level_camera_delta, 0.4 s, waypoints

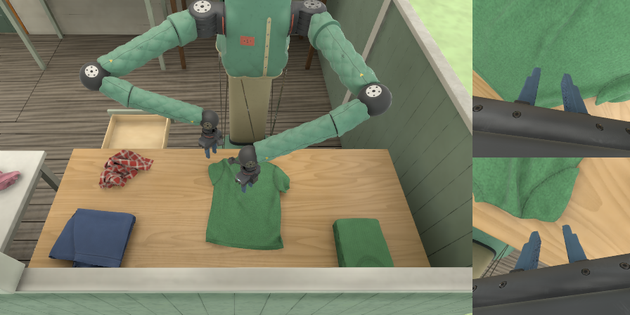R -116 1186 858, -1 99 -16, -64 -13 -76, 35. L 55 1173 662, 0 99 -11, 70 8 71, 33. Base. Camera 2116, 0 82 57, 100 -1 0

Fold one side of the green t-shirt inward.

R493524483511553489500 L406525406507549494500 B500500500
